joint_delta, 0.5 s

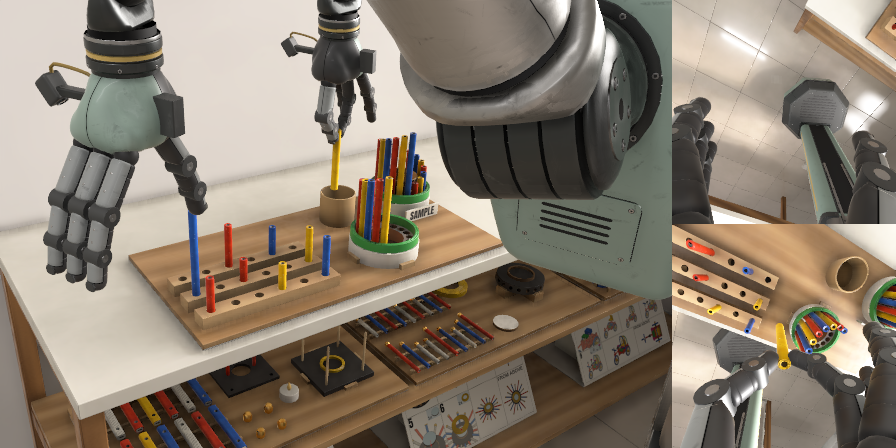R joints 131 34 -130 117 -66 21 -109, 478 -214 251, 1 -7 -100, 8 -99 7, 7, tips 0 -13 145, 23 78 145, 0 11 146, -23 81 144. L joints -15 136 27 134 -59 33 -110, 389 291 323, 0 0 -100, 0 -100 0, 126, tips 0 76 145, 23 -74 147, 0 -74 147, -23 -74 147. Torso joints 768. Base. Camera -40 701 633, 43 -78 -46, -86 -51 5

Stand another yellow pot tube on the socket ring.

R608651404540450485172493t500507497i500500500m500488495r500496501 L499501500499500500500500 B500500500
